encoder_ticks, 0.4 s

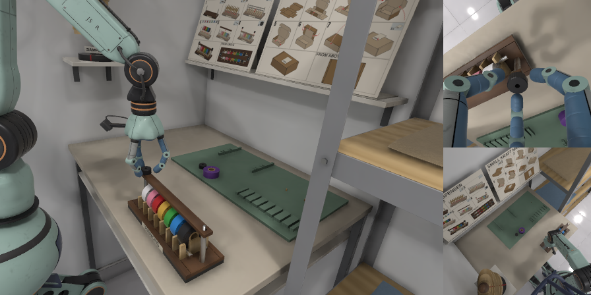R joints 25 -11 135 6 46 -59, 248 -116 118, 0 0 -100, 87 50 0, 38, tips 0 -27 146, 24 14 146, -23 13 146. Torso joints 163. Base. Camera -11 -727 450, 60 71 -37, 78 -62 8
2330,1925,3582,2118,2570,1382,38,0,-27,146,24,14,146,-23,13,146,163,0,0,2048

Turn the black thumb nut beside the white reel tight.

2332,1925,3583,2124,2570,746,33,0,-22,146,20,12,146,-19,11,146,163,0,0,2048
